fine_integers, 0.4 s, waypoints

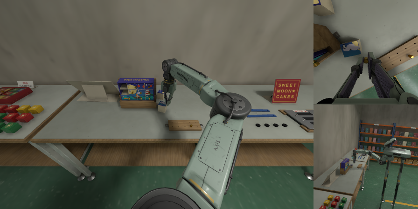R 816 57 119, -1 -1 -100, -39 -92 1, 11. Base. Head 11 39. Camera 240 17 558, 76 15 -63, 20 -98 0
81608,5655,11937,30714,-6156,-167,1084,0,0,0,1969,6790

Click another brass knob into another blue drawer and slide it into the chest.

84928,9928,11976,30619,-6982,-22,0,-1,-3,-1,1962,6791
